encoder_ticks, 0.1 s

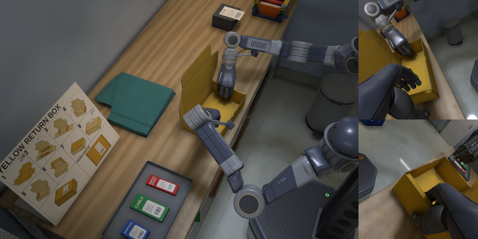R joints 27 60 -57 60 85 -95 -82, 526 -120 835, 0 0 -100, -29 96 0, 2, tips 19 45 121, 19 64 126, 5 60 121, -11 52 116, -30 50 111. L joints 42 65 -60 81 91 -93 -48, 489 153 918, -10 -2 -99, -12 99 0, 49, tips 15 -15 125, 21 -79 126, 4 -80 125, -13 -80 122, -27 -82 109. Torso joints 520. Base. Camera 250 907 2008, 28 -54 -79, -90 -44 -1
2359,2733,1400,2730,3011,963,1115,2,19,45,121,19,64,126,5,60,121,-11,52,116,-30,50,111,2524,2783,1364,2968,3084,987,1506,49,15,-15,125,21,-79,126,4,-80,125,-13,-80,122,-27,-82,109,520,0,0,2048

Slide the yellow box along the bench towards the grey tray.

2358,2734,1400,2731,3010,964,1117,0,15,70,106,20,46,121,5,54,119,-11,47,113,-31,52,112,2525,2783,1363,2968,3084,987,1504,49,15,-15,125,21,-79,126,4,-80,126,-13,-80,122,-28,-82,109,520,0,-2,2048
